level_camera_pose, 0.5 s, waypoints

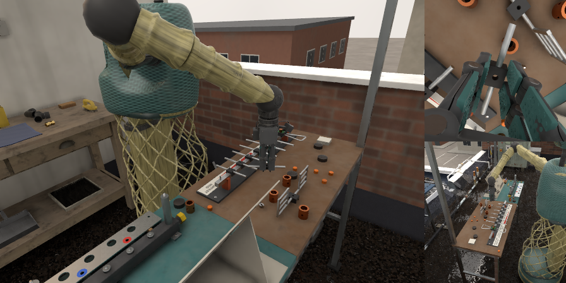R 165 472 780, 1 100 0, -13 0 -99, 23. Base. Camera 616, -2 44 90, 100 5 0
R541618445501600500487500401023 B500500500

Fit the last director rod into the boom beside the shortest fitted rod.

R509622448500600500439500421013
